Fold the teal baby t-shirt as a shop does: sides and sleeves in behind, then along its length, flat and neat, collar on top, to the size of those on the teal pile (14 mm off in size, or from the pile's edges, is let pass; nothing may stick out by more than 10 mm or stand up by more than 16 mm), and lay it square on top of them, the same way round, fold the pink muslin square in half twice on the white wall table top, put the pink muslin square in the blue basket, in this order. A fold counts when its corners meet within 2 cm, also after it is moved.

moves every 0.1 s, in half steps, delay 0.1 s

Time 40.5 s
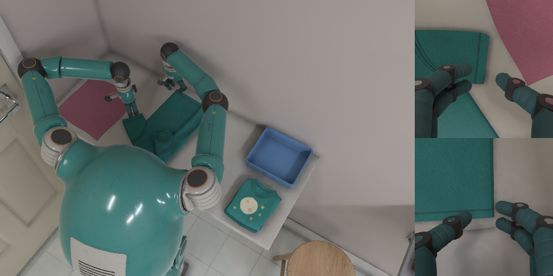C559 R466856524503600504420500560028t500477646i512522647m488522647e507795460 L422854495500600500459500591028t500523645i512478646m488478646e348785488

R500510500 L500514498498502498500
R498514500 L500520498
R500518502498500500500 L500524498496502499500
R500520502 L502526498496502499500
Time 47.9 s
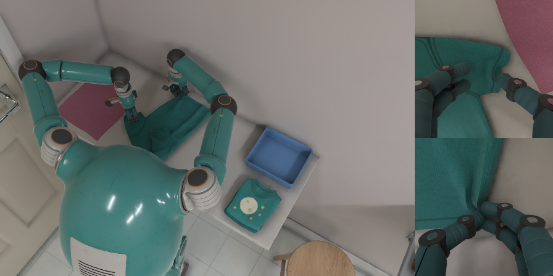C559 R469861522499600505420496560000t500493645i512505646m488504646e514799458 L422859491502600497462504592031t500524645i512477647m488477647e348788488

L500516500t500499501i500501500m500501500
L500518500
L500520500
L500522500m500501499
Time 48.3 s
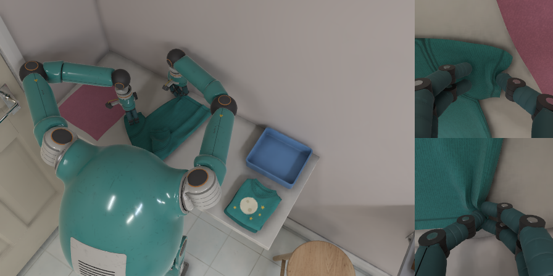C559 R469861522499600505420496560000t500493645i512505646m488504646e514799458 L423862491502600497462503592029t500524646i512478647m488478647e348790488

L500518500
L500512500
L500508500
hold
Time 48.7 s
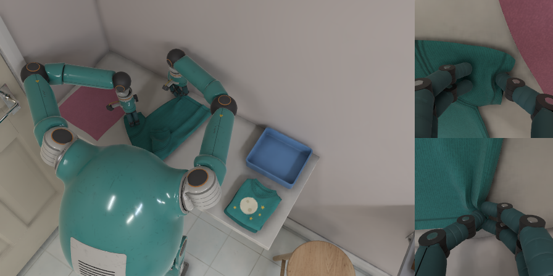C559 R469861522499600505420496560000t500493645i512505646m488504646e514799458 L423865491502600497462503592028t500523646i512478647m488479646e348792488

hold
L502504498t500496500i500505500m500503501
L501504494t500495500i500506500m500504501
L501504494t500495500m500504500
L501504494t500498500i500502500
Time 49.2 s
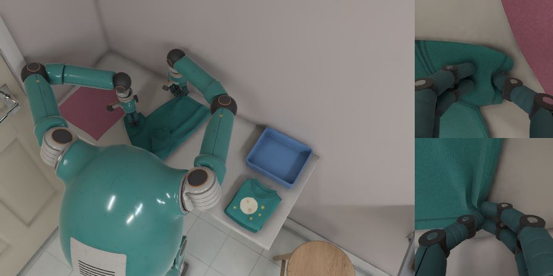C559 R469862522499600505420496560000t500493645i512505646m488504646e514799458 L423866491502600497462503592021t500519645i512482647m488481647e348792488

L503504493t500488496i500510497m500510497
L503504491t500477489i500519492m500519492
L501502492t500471484i500523489m500523489
L501500494t500482490i500516493m500516493
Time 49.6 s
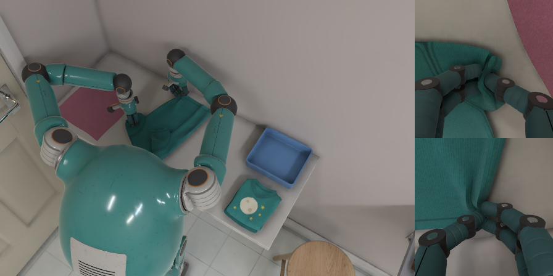C559 R469862522499600505420496560000t500493645i512505646m488504646e514799458 L423866489502600497462503592000t500507641i512492644m488492643e349792489

Lt500489495i500510496m500509497
Lt500495499i500505499m500505500
Lt500499500i500502500m500502500
Lt500501501i500501500m500500501
Lt500501501i500501500
Lt500502502i500500501m500499501
Lt500500501i500501500m500501500
Lt500489496i500509497m500508497
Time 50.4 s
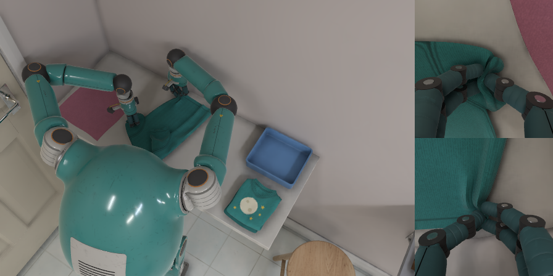C559 R469861522499600505420496560000t500493645i512505646m488504646e514799458 L423866489502600497462503592001t500509644i512491645m488491645e349792489

Lt500478488i500518492m500517492
Lt500474483i500522489m500521489
Lt500474483i500522489m500521489
Lm500521489
hold
L500498500500498502500
L502494498500496502500e505490503
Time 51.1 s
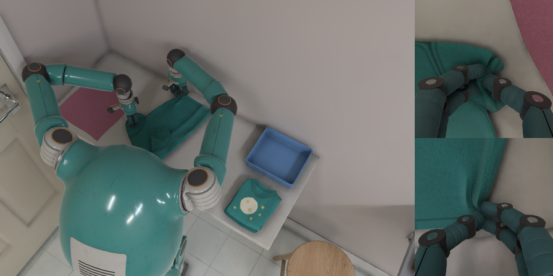C559 R469861522499600505420496560000t500493645i512505646m488504646e514799458 L423866489501600497462503592000t500506643i512493645m488493645e349792489

L502490498502492502500
L504486499502490502500
R502498500 L504484497502490502500
R502498500500500502500 L505482495503488504500
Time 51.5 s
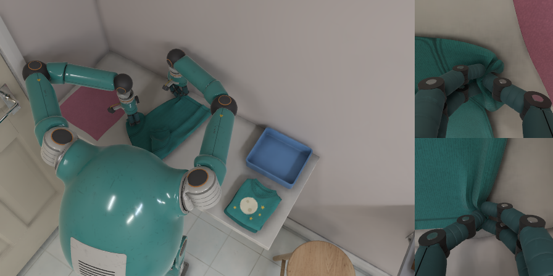C559 R469861522499600505420496560000t500493645i512505646m488504646e515799458 L424863488500600498456502590000t500506643i512493645m488494645e350791489

R502496498503500504500 L507480495503486504500
R504496497 L507480495503486504500
R506496497503500504500 L509478492503484504500
R504494497 L511480492503484506500
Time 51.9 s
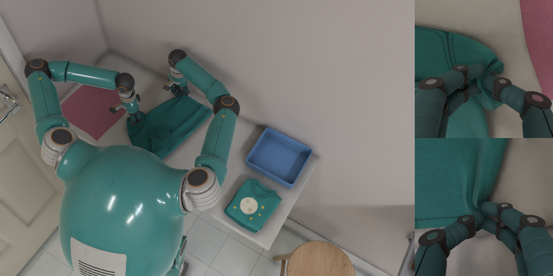C559 R470861522497600507420493560000t500493645i512505646m488504646e517799458 L425859487498600501447498585000t500506643i512493645m488494645e352789490

R504496497 L507488495503490504500
hold
hold
hold
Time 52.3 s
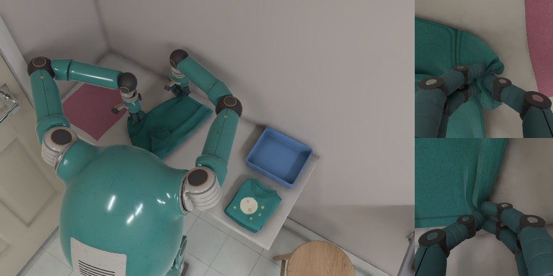C559 R470860521496600507420492560000t500493645i512505646m488504646e519799457 L426857486496600502442496581000t500506643i512493645m488494645e355788491

R504498497502500502500 L507492495500492502500
R505496495503500506500 L514482489503484504500
R509496494503500506500 L520480487505480505500
R509496492503500506500 L522482484505478505500
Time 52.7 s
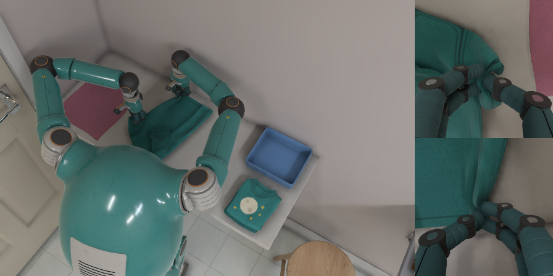C559 R471859521493599509420489560000t500493645i512505646m488504646e521799457 L428854485494600503436494577000t500506643i512493645m488494645e357787492

R509494492505500505500 L521484482503478506500
R509496492505500505500 L523488482503478506500
R511498492503500506500 L525492480503478506500
R511500492503500506500 L525496480505480505500
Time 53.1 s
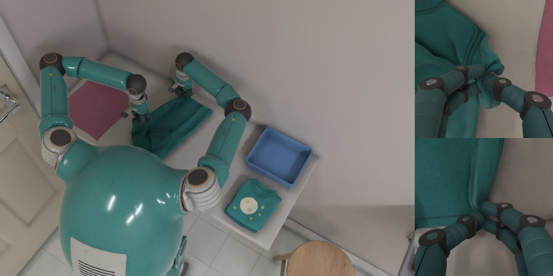C559 R473858519490599512421485559000t500493645i512505646m488504646e526799454 L433851481489599505425489565000t500506643i512494645m488494645e365786494

R511500492505500505500 L525498482505480505500
R511500492505500505500 L525502482503478506500
R511502492503500506500 L523506482503480506500
R511504492503500506500 L523508482505480505500
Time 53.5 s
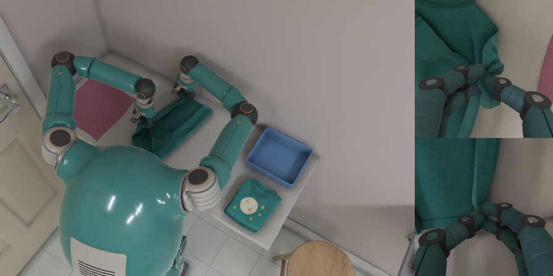C559 R475858517486598515422480559000t500493645i512505646m488504646e532800452 L438851477484599506416483552000t500506643i512494645m488494645e375786496

R509504492505500505500 L520512485505480505500
R509504492505500505500 L518514485503482504500
R509506494503500506500 L516516487503484504500
R507506495503500506500 L514516489503486504500
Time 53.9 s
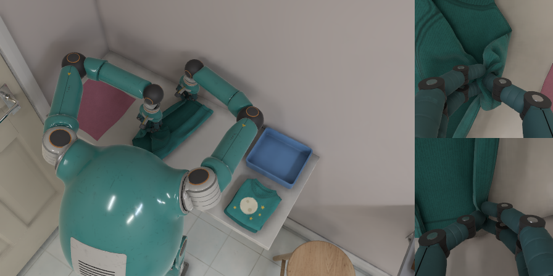C559 R477859516482597518423475558000t500493645i512505646m488504646e537802449 L443854474480598507410479539000t500506643i512494645m488494645e384788497

R507506495503500504500 L512516490503486504500
R505504495503498504500 L511514492503486504500
R505504495503500504500e511498492 L507514493502488502500
R503506495 L505512495502490502500
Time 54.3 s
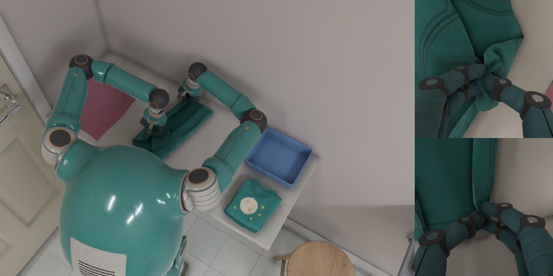C559 R479860515479596520423471557000t500493645i512505646m488504646e540803447 L445857472477597507408476529000t500506643i512494645m488494645e389790496

R502504498502500502500 L506510497502492502500
R502506498 L506510497500494502500
R502502500500500502500
hold
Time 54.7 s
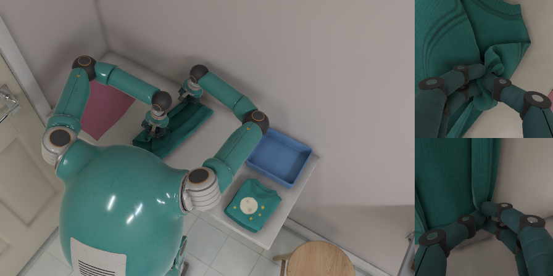C559 R479861514478595521424469557000t500493645i512505646m488504646e542803445 L446859471475597506406474524000t500506643i512494645m488494645e392792496

hold
R500500500502500502500 L502500500502500502500
R502500500503500504500 L504502497503500506500
R502502498505500505500 L507502493501500508500
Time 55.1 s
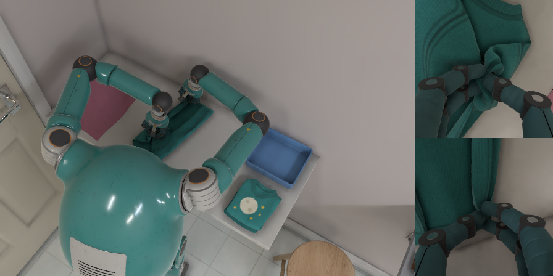C559 R479861514477595522424468557000t500493645i512505646m488504646e542804445 L446859471474596507407473524000t500506643i512494645m488494645e392792496

R500502498505500505500 L509502492501500508500
R500504498505500507500 L509504490502500510500
R500502498505500507500 L509504490504500512500
R502504498505500507500 L511504490504500510500e537490494
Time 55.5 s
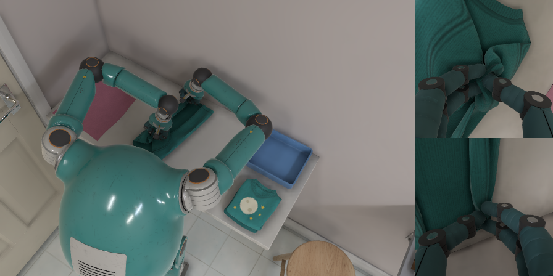C559 R479862514472593525426462556000t500493645i512505646m488504646e544805443 L448860469467594508409466523000t500506643i512494645m488494645e398792495

R500502500505500507500 L509504492502500510500e535482492
R500504498505500505500 L507504493501500508500e529482493
R498498500505498505500 L507502495501500506500e521484494
R500504498 Le512494496
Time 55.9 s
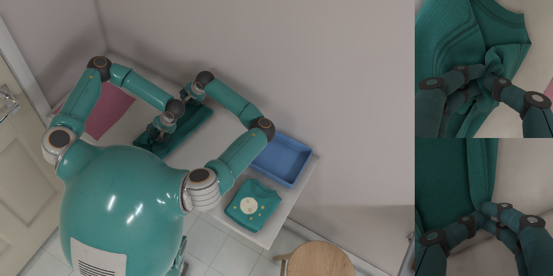C559 R479862514468590529428457554000t500493645i512505646m488504646e547807441 L449861468461592510411460523000t500506643i512494645m488494645e406789494

hold
hold
hold
hold
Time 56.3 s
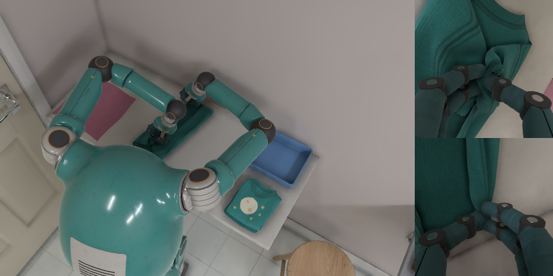C559 R479862514467590529428456553000t500493645i512505646m488504646e547808440 L450861468461591510412459523000t500506643i512494645m488494645e407789493

hold
R502500500t500530480i500475486m500476486 L502498500t500475484
R502498500t500520487i500484491m500485491 Lt500484490i500513493m500512494
R504498497t500501497i500502498m500504498 L504498497t500502498i500497499m500497499
R504498497t500486500i500515500m500517500 L504496497t500515502i500486502m500486502
R504498497t500483501i500518501m500519501 L506496499t500517503i500483502m500483502
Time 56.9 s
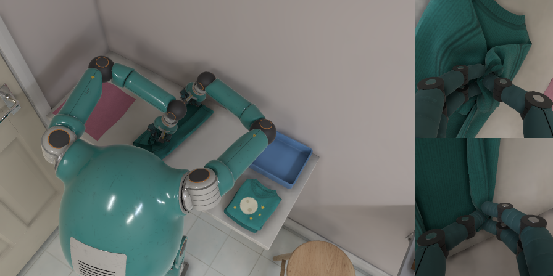C559 R479862514467590529428456553000t500493644i512506646m488506645e548807440 L450860467461591510412459523000t500508642i512492644m488493644e408788493

R504496497t500482502i500518501m500518501 L506496499t500517503i500484502m500484502
Rt500492501i500508501m500508501 L506496497t500507502i500493501m500493501
R502498498t500498500i500502500m500502500
R502498498t500501500 L504498499t500499500i500501500m500501500
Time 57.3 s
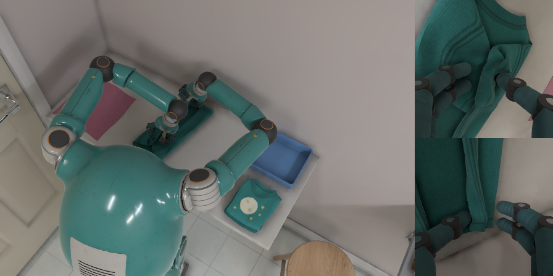C559 R480861513467590529428456553030t500476645i512523647m488523647e548807439 L451860467461591510412459523030t500524646i512477647m488477646e409788493

R502498498 L504498499
Ri500499500m500499500
R502500500
hold
hold
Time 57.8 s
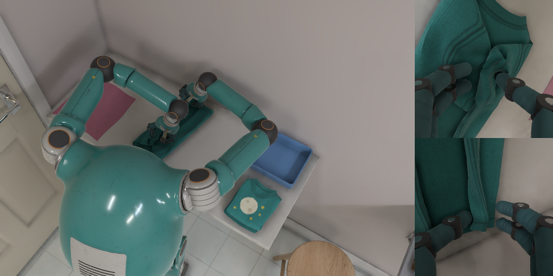C559 R480861513467590529428456553028t500477645i512522647m488522646e549807439 L452859467461591510412459523028t500523645i512477647m488478646e409788492

R500498500492502491500 L500500500498500490500
R500498500487502482500 L500500498495500481500
R498498500482500477500 L496500499494500477500
R500500500479500473500 L496500499494500475500
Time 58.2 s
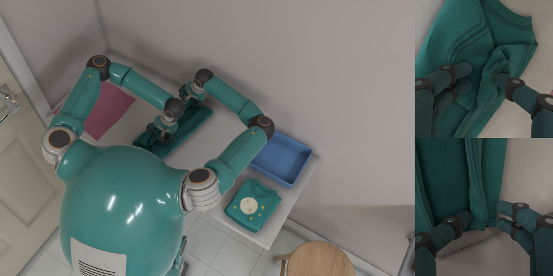C559 R481861513475594523425466556028t500477645i512522647m488522646e546805442 L452859467469595508408468524028t500523645i512477647m488478646e405788494

R502500500479500473500 L498500498493500473500
R502500498479500473500 L498500498493500473500
R502498498482500475500 L498500498494500475500
R502498498484500478500 L500502498494500477500
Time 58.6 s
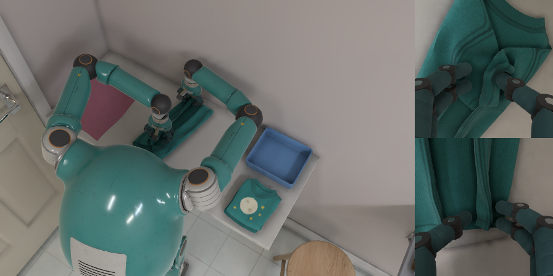C559 R482861512494599508420490560028t500477645i512522647m488522646e536800450 L452860466488599503404488525028t500523645i512478647m488478646e393789496

R505500495489500486500 L510502498495500483500
R511500492492500491500 L518500497496502488500
R512500490495500493500 L523500494498504490500
R512500490495500495500 L523502492498504490500
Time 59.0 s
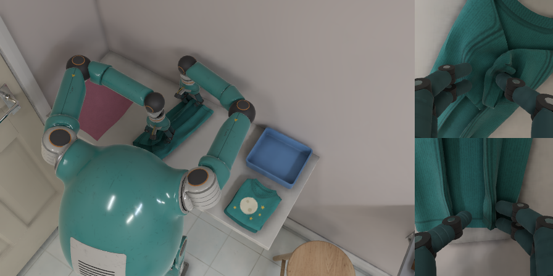C559 R484861510504600501420503560028t500477645i512522647m488522646e530798453 L455860465500600500403500526028t500523645i512478647m488478646e387791496

R512502490495500495500 L523502492497502492500
R514500489495500495500 L524502496497502492500
R514500489495500495500 L524502496496504490500e504500501
R512500490493500493500e500490502 L521500494498504490500e504500499
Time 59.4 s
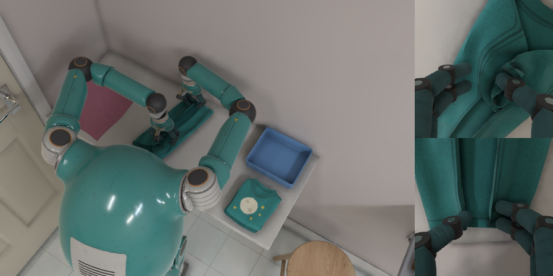C559 R487861508508600497420508560028t500477645i512522647m488522646e530798453 L460860464507600498404507528028t500523645i512478647m488478646e388793496

R512502488493500493500 L521500494498502490500
R512498490495500495500 L523500494498502490500
R514502488495500495500 L523504494497502492500
R512498490495500495500 L521500494497504492500
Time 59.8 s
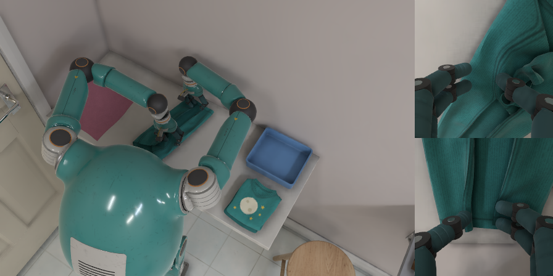C559 R489861506513599493421515559028t500477645i512522647m488522646e530796453 L465861462514599496406514530028t500523645i512478647m488478646e389794496

R511490490498500498500 L513488496499506496500
R509480490500500502500 L506476497502506500500
R508472487503500504500 L499466496503508504500
R509468482503500506500 L495462493503512506500
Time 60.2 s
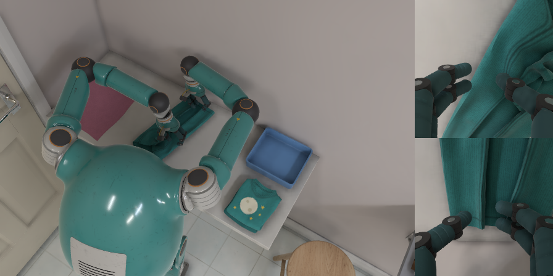C559 R492858503513599492421516559028t500477645i512522647m488522646e533795452 L468857462515599495407516534028t500523645i512478647m488478646e391794496

R508466476503500508500 L487458492503512508500
R509466470503500508500 L480456491503514508500
R508466464503500506500 L472458488503514508500
R506468461505502507500 L467460487503514508500
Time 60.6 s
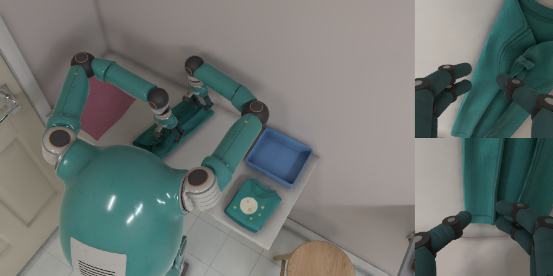C559 R494851498509599495420510559028t500477645i512522647m488522646e540792448 L464848460510599496410510543028t500523645i512478647m488478646e392787496

R506470461503502508500 L465462487503514508500
R506472461503500508500 L464468488503514508500
R504476463503500506500 L464472488503512508500
R502480465503500506500e526484475 L467476487503512508500
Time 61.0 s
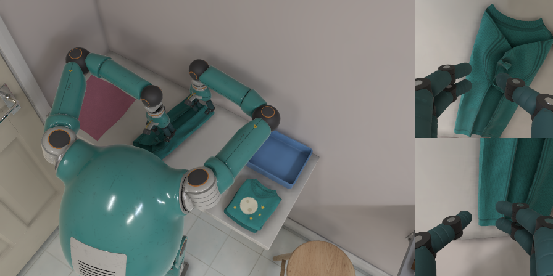C559 R495845489503600498420504560028t500477645i512522647m488522646e548790442 L456840457504600498415505552028t500523645i512478647m488478646e389781496

R503484471501500506500 L472480490503510506500
R502486477501500504500 L477484494503508504500
R502494486500500502500 L485492496501504504500
L496498499
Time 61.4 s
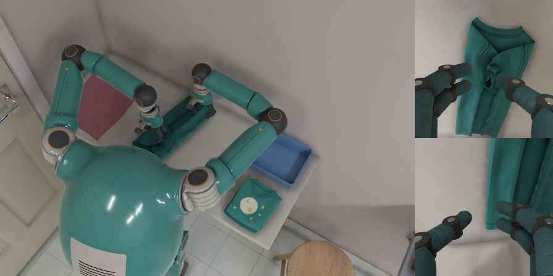C559 R495841483500600500420500560028t500477645i512522647m488522646e553787437 L451836455501600501418500558028t500523645i512478647m488478646e387777496

R500500500
hold
B499501499
B496504494
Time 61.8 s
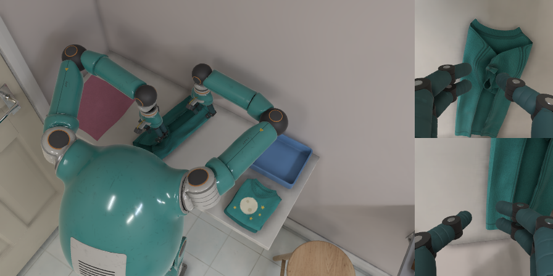C559 R495841483500600500420500560028t500477645i512522647m488522646e554787436 L450836455500600500418500558028t500523645i512478647m488478646e387777496

B490511484
B482519472
B476526462
B472531455
